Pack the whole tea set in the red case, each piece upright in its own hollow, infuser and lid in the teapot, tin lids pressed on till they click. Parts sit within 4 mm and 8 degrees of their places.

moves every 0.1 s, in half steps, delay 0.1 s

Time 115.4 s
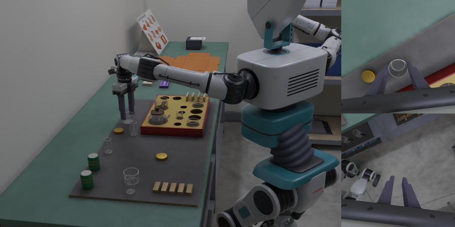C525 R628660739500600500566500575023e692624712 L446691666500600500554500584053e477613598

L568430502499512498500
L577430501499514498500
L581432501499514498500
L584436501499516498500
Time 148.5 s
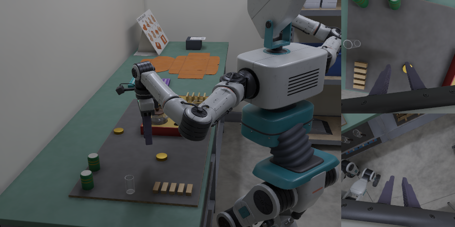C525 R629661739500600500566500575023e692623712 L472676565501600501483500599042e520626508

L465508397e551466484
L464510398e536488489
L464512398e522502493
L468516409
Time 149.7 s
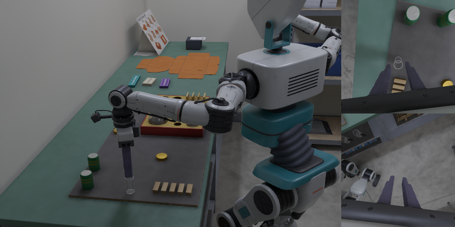C525 R629660739500600500566500575023e692623712 L459683528500600500483500599042e530622505

L504540502
L503538501
L500528500e503514498
L500518500
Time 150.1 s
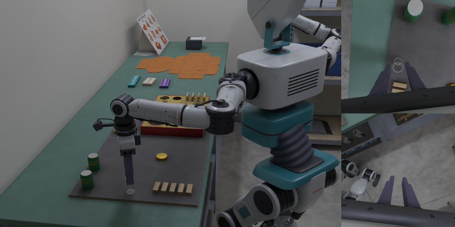C525 R629660739500600500566500575023e692623712 L460691528500600500483500598042e531624504

L500510500
hold
hold
L500498500500500500483
hold
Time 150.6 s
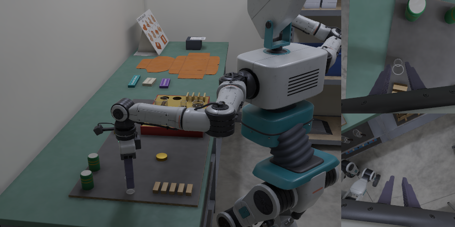C525 R629660739500600500566500575023e692623712 L460692528500600500483500598042e531625504

L500500500
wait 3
L500500500500500500495
hold
hold
L502482506
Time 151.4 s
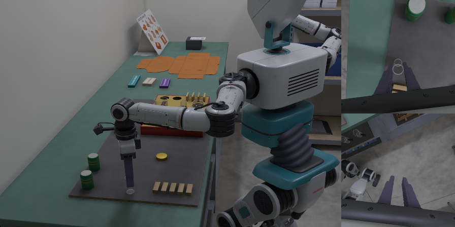C525 R629660739500600500566500575023e692623712 L460692528500600500483500598029e531625504

L506464517
L518462548500502500500
L529468576500504500500
L534476592500506500500e486500504
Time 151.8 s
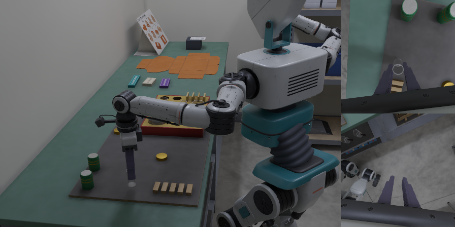C525 R629660739500600500566500575023e692623712 L463684539499600499484500599029e531622504

L538480597502506499500e478502507
L537482600502506499500e467498511
L540484600501506497500e458502512
L537486600502504499500
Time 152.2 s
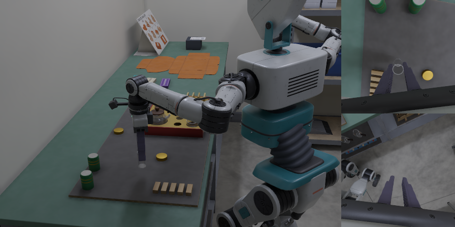C525 R629660739500600500566500575023e692623712 L471681558499600499488501599029e524623507

L537486600503506498500
L538488601503506498500
L538490601502506499500
L539490599502506499500
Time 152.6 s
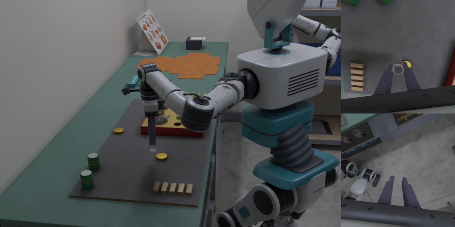C525 R629660739500600500566500575023e692623712 L480678580500600500492500600029e509622514

L539490599502506499500
L538492601502506499500
L538494601502504499500
L537494600502504499500
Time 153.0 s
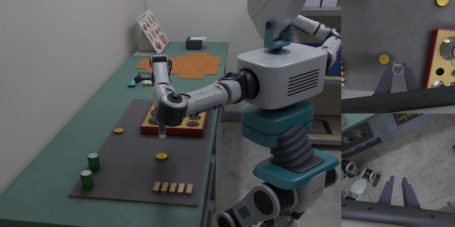C525 R629660739500600500566500575023e692623712 L489676602500600500497500600029e489626532

L537494600500506500500
Re500502500 L538498601500506500500e441522623
L539502599502506499500
L535508585502506499500
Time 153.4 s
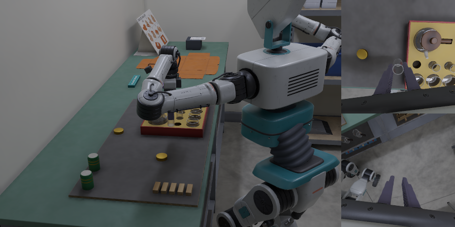C525 R628660739500600500566500575023e692623713 L497675624500600499501501600029e475631560

L526514567
L514520536503502501500
L504522510
L500514500
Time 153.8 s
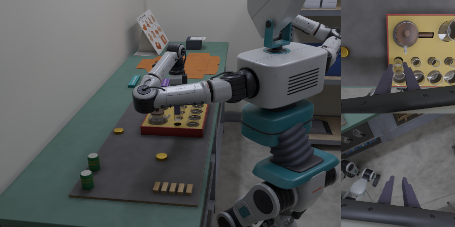C525 R629661740500600500566500575023e692624713 L502678636500600500503500600029e474634570

hold
hold
L499500498
L499502498
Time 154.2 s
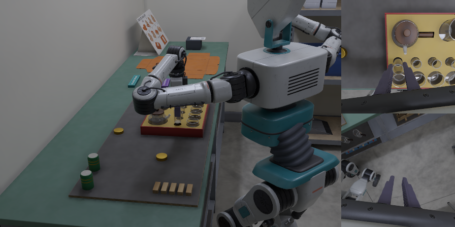C525 R629660739500600500566500575023e692624712 L502680636500600500503500600029e474634570

L500506500
L500512500
L500516500
L500518500
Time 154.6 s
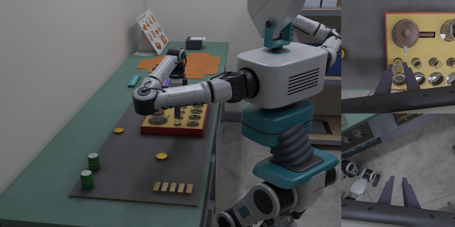C525 R629660739500600500566500575023e692624712 L502682636500600500503500600029e474635569

L500526500
L500534500
L500528500
L500516500
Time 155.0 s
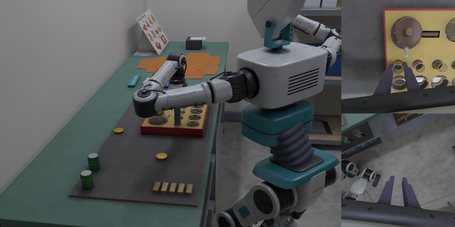C525 R629660739500600500566500575023e692624712 L502689636500600500503500600029e474637568

L500508500
hold
hold
L500502500500500500510
L500502500500500500508
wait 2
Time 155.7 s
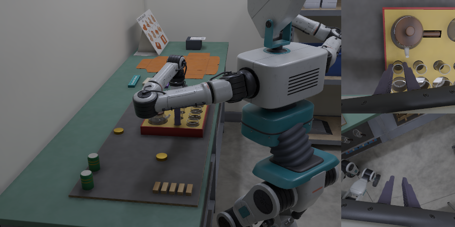C525 R629660739500600500566500575023e692624712 L502689636500600500503500600029e474637568

hold
hold
L500484500
L500460500
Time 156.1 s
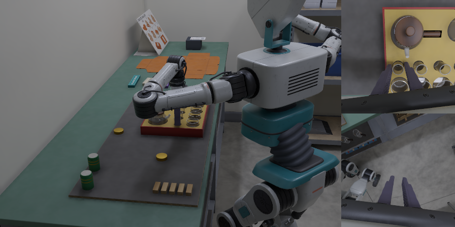C525 R629660739500600500566500575023e692624712 L502689636500600500503500600037e474637568

L497444492
L488444477
L473456453498498501500
L457474428
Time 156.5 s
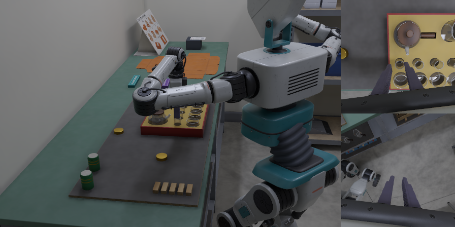C525 R629661739500600500566500575023e692624712 L499676631499600500503500600037e475633563

L445488414499498503500
L438494409499496503500
L435496413499496503517e553478398
L432498415499496503500e555482411
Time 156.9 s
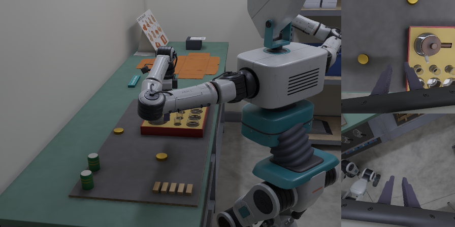C525 R629661739500600500566500575023e692624713 L485675611498600500500500600037e485627538

L427498418e554484428
L425500422499498503500e549484443
L422504426499496506500e542492454
L418504426e534494467
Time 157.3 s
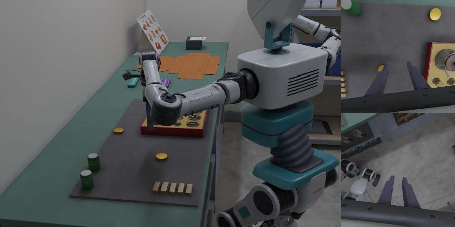C525 R629660739500600500566500575023e691624713 L471674596497600501498499600054e496624524

L414504431498498504500
L412506435498496504500
L410508441
L406508446499496506500
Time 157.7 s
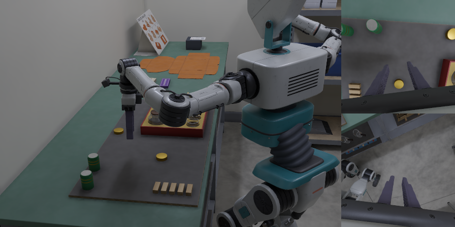C525 R629660739500600500566500575023e692624713 L451676581495600500496500600054e499623522

L404512449
L403514452499498506500
L413516463
L431520473499498503500
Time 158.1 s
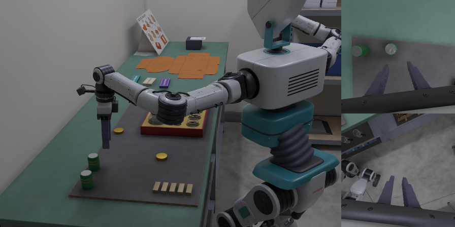C525 R629660739500600500566500575023e692624713 L430678569493600500494500600054e494624526

L455518486499498503500
L481508496
hold
hold
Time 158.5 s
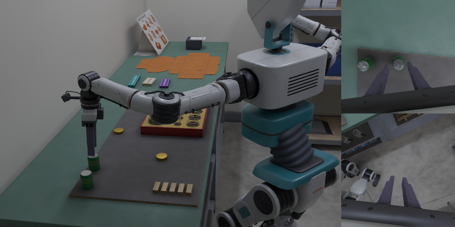C525 R629660739500600500566500575023e692624713 L422681566492600500493500600054e492624529

hold
hold
L501520502
L501540502
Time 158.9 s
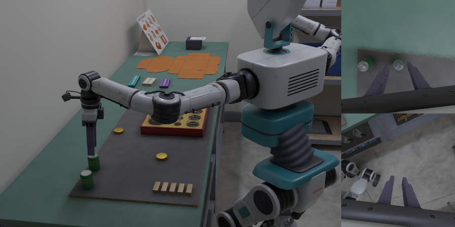C525 R629660739500600500566500575023e692624713 L422681566491600500493500600054e492624528

L500546500
L500542500e501508497
L501530502
L499518503
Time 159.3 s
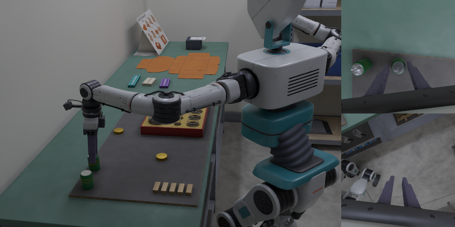C525 R629661739500600500566500575023e692624713 L423691566492600500493500600054e493625528

hold
L500502500
L500500500500500500483
hold
hold
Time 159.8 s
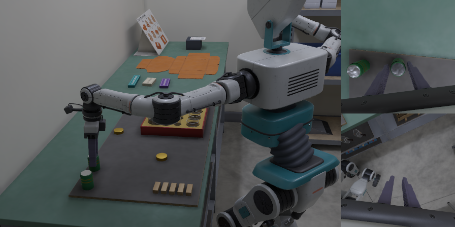C525 R629660739500600500566500575023e692624713 L423693567492600500493500600054e493625528

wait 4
L500500500500500500496
hold
hold
L503480508
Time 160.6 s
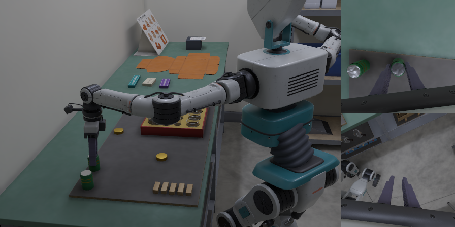C525 R629660739500600500566500575023e692624713 L423693567492600500493500600040e493625528

L508462521500504500500
L521460548500510500500
L534464576500516500500
L539470591500518500500
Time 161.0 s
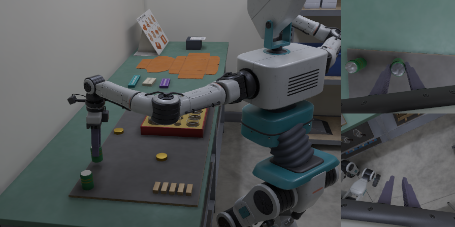C525 R629660739500600500566500575023e692624713 L427685577491600500500500600040e491625530

L541474595500518500500
L541474595499520498500
L542476596501520497500
L542478596502520499500
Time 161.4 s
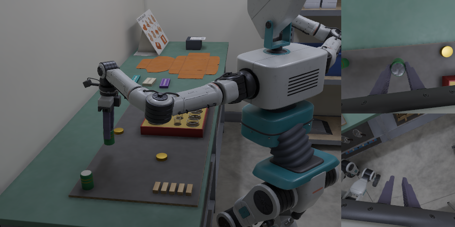C525 R629660739500600500566500575023e691624713 L437679598491600501515500599040e485628538

L542478596500520500500
L542478596500520500500
L542480596502520499500
L540480597502520499500
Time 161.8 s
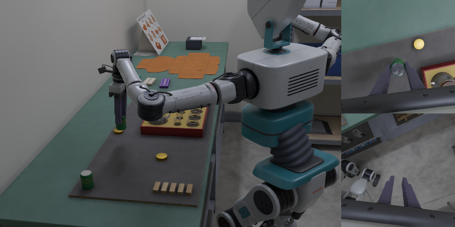C525 R629660739500600500566500575023e691624713 L446674620492600503531500595040e478631552

L540480597500520500500e475502580
L542480596500520500500e480498581
L542482596500520500500e484494583
Re500504500 L543482598502520499500e490482582
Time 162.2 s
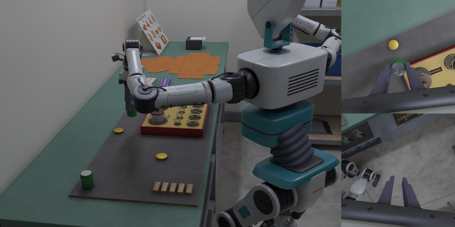C525 R629661739500600500566500575023e691624713 L457669644492600503547501588040e473631571

Re500502500 L543482598502520499500e495468579
L542482596503520501500e502462582
Re503494498 L540484597503520501500e508466580
L540484597501520502500e514474586
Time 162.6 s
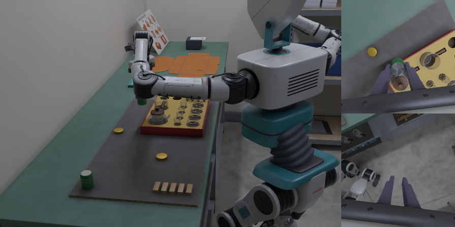C525 R629660739500600500566500575023e691624713 L466665666493600505560500580040e474623589

L543486598501520502500
L543496598501520502500
L541502599503520501500
L540506597502520499500
